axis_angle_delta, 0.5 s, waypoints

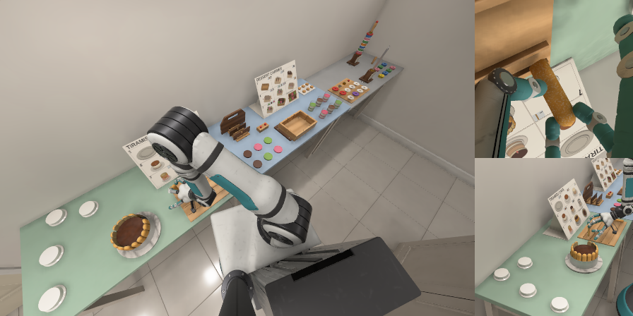R 412 373 79, 58 60 -55, 38 40 83, 41, tips 0 -26 144, 94 -31 143, 19 24 145, -19 23 145, -102 -33 138. Base. Camera 8 167 888, 51 -17 -84, -31 -95 0

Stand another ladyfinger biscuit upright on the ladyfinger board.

position: 0.3 0.1 -0.9; rotation: 0.13 -0.88 0.45 3.7; gripper: 3.9; thumb: 0.0 -0.1 0.0; index: 0.0 0.0 0.0; middle: -0.3 -0.1 -0.1; ring: 0.3 -0.1 -0.1; little: 0.0 0.0 0.0
